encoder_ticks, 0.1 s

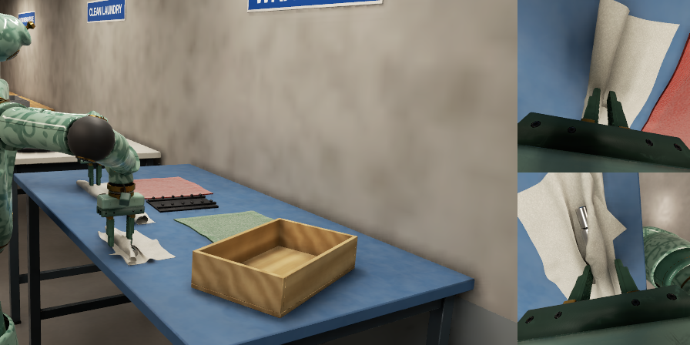R joints 110 69 -120 131 -126 85 -51, 371 -291 19, -1 1 -100, -100 0 1, 38. L joints 78 59 -73 107 113 -109 -9, 484 304 38, 1 0 -100, 100 -1 1, 14. Torso joints 259. Base. Camera -99 -1630 496, 54 82 -20, 84 -54 6
3297,2829,686,3542,610,3016,1467,38,2931,2715,1219,3264,3331,804,1949,14,259,0,0,2048

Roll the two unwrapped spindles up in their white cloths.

3296,2832,685,3549,607,3018,1469,37,2930,2716,1219,3264,3328,806,1947,14,259,0,0,2048
